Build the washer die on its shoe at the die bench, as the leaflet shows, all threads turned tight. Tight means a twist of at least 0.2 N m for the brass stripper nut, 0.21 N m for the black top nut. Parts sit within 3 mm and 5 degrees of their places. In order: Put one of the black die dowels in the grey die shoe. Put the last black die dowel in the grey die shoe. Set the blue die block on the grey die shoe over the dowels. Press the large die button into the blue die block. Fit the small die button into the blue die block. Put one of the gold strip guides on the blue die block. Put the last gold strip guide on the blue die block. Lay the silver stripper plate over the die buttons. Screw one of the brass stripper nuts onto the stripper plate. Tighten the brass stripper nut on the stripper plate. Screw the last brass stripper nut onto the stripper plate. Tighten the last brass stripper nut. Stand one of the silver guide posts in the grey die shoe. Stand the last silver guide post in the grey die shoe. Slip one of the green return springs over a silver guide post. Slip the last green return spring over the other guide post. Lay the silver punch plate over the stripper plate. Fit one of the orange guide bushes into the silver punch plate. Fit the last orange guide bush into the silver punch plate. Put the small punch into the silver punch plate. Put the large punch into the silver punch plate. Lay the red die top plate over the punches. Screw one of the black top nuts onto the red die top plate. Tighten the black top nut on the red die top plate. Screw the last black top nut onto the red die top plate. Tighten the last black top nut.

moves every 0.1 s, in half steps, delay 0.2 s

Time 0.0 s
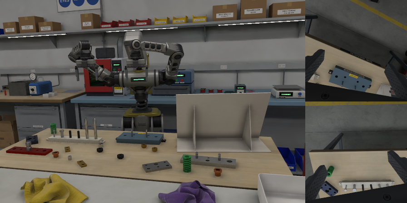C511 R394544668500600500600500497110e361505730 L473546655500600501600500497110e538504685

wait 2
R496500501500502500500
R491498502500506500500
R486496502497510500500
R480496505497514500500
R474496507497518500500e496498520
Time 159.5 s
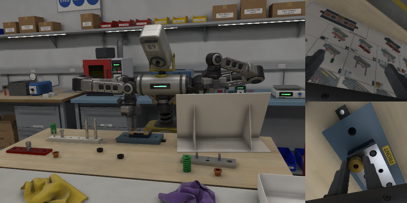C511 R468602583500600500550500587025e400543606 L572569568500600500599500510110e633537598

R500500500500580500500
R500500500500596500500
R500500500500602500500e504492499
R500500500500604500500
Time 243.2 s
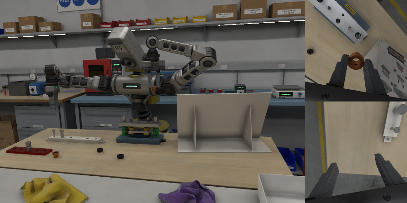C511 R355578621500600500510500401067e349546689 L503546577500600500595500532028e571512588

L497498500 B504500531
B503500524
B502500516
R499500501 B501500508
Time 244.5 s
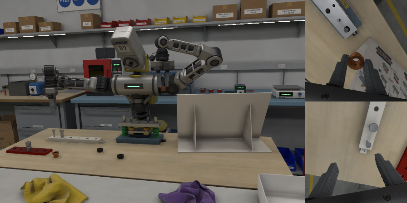C511 R359578606500600500521500402067e346547673 L509549579500600500591500542028e577512596

L454604509e475500469
L469602507e480510469
L484580504500500503500e490514477
L494552503
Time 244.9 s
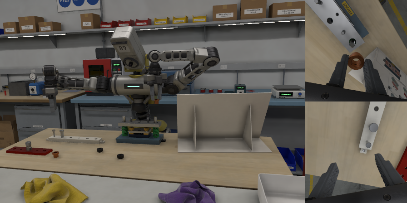C511 R359578606500600500521500402067e346547673 L500569581501600500590499543028e571513589

L499524501
hold
hold
hold
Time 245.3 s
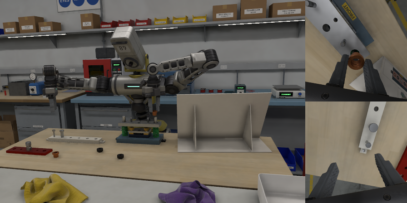C511 R359578606500600500521500402067e346547673 L499579582500600500590500543028e570514587

L503500494
L505502490
L505504490
L503504492
L502506496
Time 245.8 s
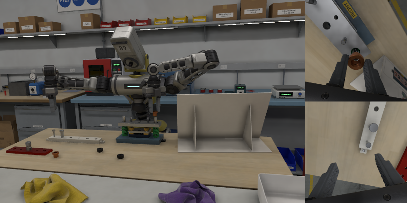C511 R359578606500600500521500402067e346547673 L499579580500600500590500543028e571515587

L501508499
L500510500
L500512500
L500512500
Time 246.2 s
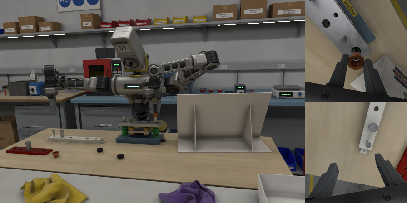C511 R359578606500600500521500402067e346547673 L500581579500600500590500543028e571516586

L500510500
L500510500
L500510500
L500510500
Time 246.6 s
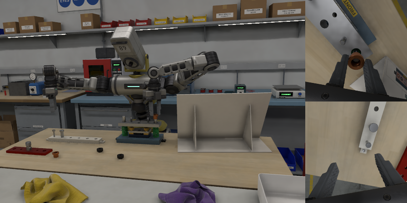C511 R359578606500600500521500402067e346547673 L500584579500600500590500543028e571517585

L500512500
L500512500
L500510500
L500510500
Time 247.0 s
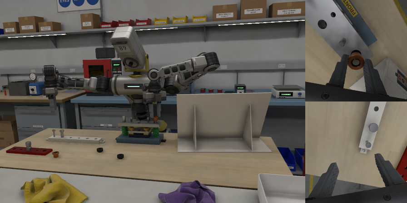C511 R359578606500600500521500402067e346547673 L500586579500600500590500543028e570518584

L500510500
L500510500
L500512500
L500512500
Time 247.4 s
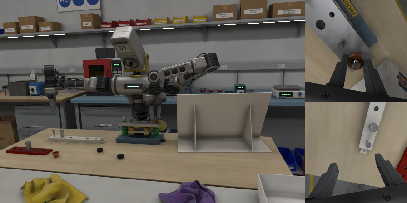C511 R359578606500600500521500402067e346547673 L500588579500600500590500543028e570519584

L500512500
L500512500e499498499
Le497496500
L500500500
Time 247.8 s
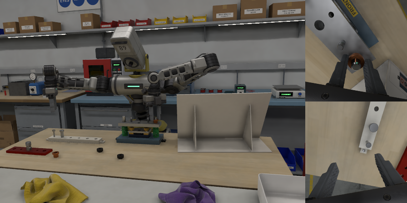C511 R359578606500600500521500402067e346547673 L499589579500600500590500543028e570519583

hold
hold
hold
hold
hold
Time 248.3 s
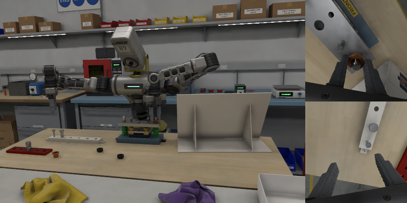C511 R359578606500600500521500402067e346547673 L500589579500600500590500543028e570518584

L500500500500500500510
hold
hold
hold
hold
